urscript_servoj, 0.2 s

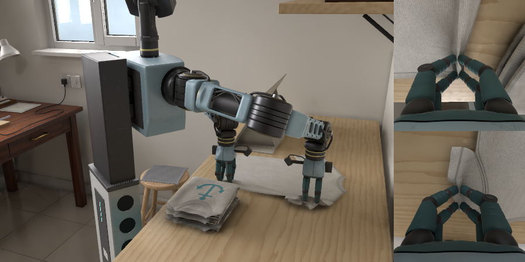R joints 84 83 -106 105 82 -70 -16, 396 -425 858, -2 -2 -100, 76 64 -3, 0, tips 19 -8 132, 19 8 132, -19 7 132, -19 -9 132. L joints 63 -10 -98 90 -115 86 -36, 254 -151 843, -3 -3 -100, -76 -65 4, 0, tips 19 4 132, 19 -11 131, -19 -10 132, -19 6 132. Torso joints 723. Base. Camera -475 -1194 1483, 48 81 -34, 86 -51 -2
servoj([1.4589, 1.4465, -1.8578, 1.8334, 1.4325, -1.2203, -0.2812]) # right
rq_move(255) # right
set_thumb([0.019, -0.008, 0.132]) # right
set_index([0.019, 0.008, 0.132]) # right
set_middle([-0.019, 0.007, 0.132]) # right
set_ring([-0.019, -0.009, 0.132]) # right
servoj([1.1054, -0.1830, -1.7109, 1.5783, -2.0044, 1.4923, -0.6354]) # left
rq_move(255) # left
set_thumb([0.019, 0.004, 0.132]) # left
set_index([0.019, -0.011, 0.131]) # left
set_middle([-0.019, -0.010, 0.132]) # left
set_ring([-0.019, 0.006, 0.132]) # left
set_torso([0.723])
set_base([0.000, 0.000, 0.0000])

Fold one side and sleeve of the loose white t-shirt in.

servoj([1.4950, 1.4052, -1.8221, 1.8267, 1.4523, -1.3234, -0.2551]) # right
rq_move(254) # right
set_thumb([0.019, 0.020, 0.115]) # right
set_index([0.019, -0.031, 0.102]) # right
set_middle([-0.019, -0.031, 0.103]) # right
set_ring([-0.019, 0.031, 0.102]) # right
servoj([1.1069, -0.1405, -1.6754, 1.6055, -1.9701, 1.4789, -0.6664]) # left
rq_move(254) # left
set_thumb([0.019, -0.024, 0.113]) # left
set_index([0.019, 0.027, 0.104]) # left
set_middle([-0.019, 0.029, 0.104]) # left
set_ring([-0.019, -0.033, 0.101]) # left
set_base([0.000, 0.000, 0.0001])
